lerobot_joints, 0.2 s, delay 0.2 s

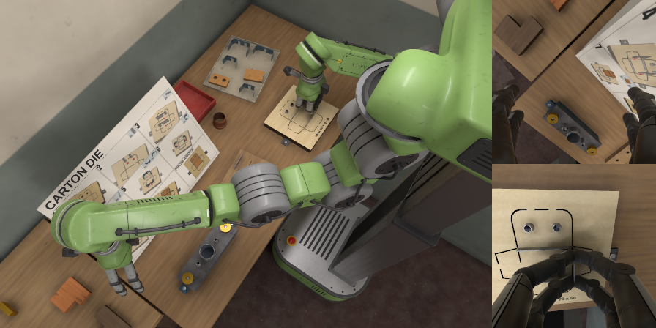R joints -30 -56 83 77 120 143 -119, 302 -88 43, -7 -11 -99, 3 -99 11, 0, tips 19 -4 145, 18 6 145, -18 5 146, -18 -5 145. L joints 50 10 78 22 124 142 -150, 401 581 164, 0 0 -100, 71 -71 0, 126, tips 18 74 147, 18 -74 147, -18 -74 147, -18 74 147. Torso joints 796. Base. Camera 95 561 979, 25 -35 -90, -82 -57 0
{"right_j1.pos": -29.9, "right_j2.pos": -56.0, "right_j3.pos": 83.0, "right_j4.pos": 76.7, "right_j5.pos": 120.1, "right_j6.pos": 142.6, "right_j7.pos": -118.5, "right_grip.pos": 0, "right_thumb_x.pos": 18.8, "right_thumb_y.pos": -4.2, "right_thumb_z.pos": 145.2, "right_index_x.pos": 18.4, "right_index_y.pos": 6.3, "right_index_z.pos": 145.4, "right_middle_x.pos": -18.4, "right_middle_y.pos": 5.1, "right_middle_z.pos": 145.6, "right_ring_x.pos": -18.4, "right_ring_y.pos": -5.4, "right_ring_z.pos": 145.4, "left_j1.pos": 50.0, "left_j2.pos": 10.3, "left_j3.pos": 77.5, "left_j4.pos": 22.0, "left_j5.pos": 124.4, "left_j6.pos": 142.1, "left_j7.pos": -150.5, "left_grip.pos": 100, "left_thumb_x.pos": 18.4, "left_thumb_y.pos": 74.0, "left_thumb_z.pos": 146.6, "left_index_x.pos": 18.4, "left_index_y.pos": -74.1, "left_index_z.pos": 146.5, "left_middle_x.pos": -18.4, "left_middle_y.pos": -74.1, "left_middle_z.pos": 146.5, "left_ring_x.pos": -18.4, "left_ring_y.pos": 74.1, "left_ring_z.pos": 146.5, "t1.pos": 796.5, "forward.pos": 0.0, "left.pos": 0.0, "turn_left.pos": 0.0}

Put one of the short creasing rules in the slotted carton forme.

{"right_j1.pos": -29.6, "right_j2.pos": -55.2, "right_j3.pos": 82.3, "right_j4.pos": 76.6, "right_j5.pos": 121.6, "right_j6.pos": 142.3, "right_j7.pos": -118.5, "right_grip.pos": 0, "right_thumb_x.pos": 18.7, "right_thumb_y.pos": 17.6, "right_thumb_z.pos": 132.2, "right_index_x.pos": 18.4, "right_index_y.pos": -25.7, "right_index_z.pos": 124.6, "right_middle_x.pos": -18.4, "right_middle_y.pos": -28.4, "right_middle_z.pos": 123.0, "right_ring_x.pos": -18.4, "right_ring_y.pos": 27.1, "right_ring_z.pos": 123.7, "left_j1.pos": 50.0, "left_j2.pos": 10.4, "left_j3.pos": 77.5, "left_j4.pos": 22.0, "left_j5.pos": 124.4, "left_j6.pos": 142.0, "left_j7.pos": -150.5, "left_grip.pos": 100, "left_thumb_x.pos": 18.4, "left_thumb_y.pos": 74.0, "left_thumb_z.pos": 146.6, "left_index_x.pos": 18.4, "left_index_y.pos": -74.1, "left_index_z.pos": 146.5, "left_middle_x.pos": -18.4, "left_middle_y.pos": -74.1, "left_middle_z.pos": 146.5, "left_ring_x.pos": -18.4, "left_ring_y.pos": 74.1, "left_ring_z.pos": 146.5, "t1.pos": 796.4, "forward.pos": 0.0, "left.pos": 0.0, "turn_left.pos": 0.0}
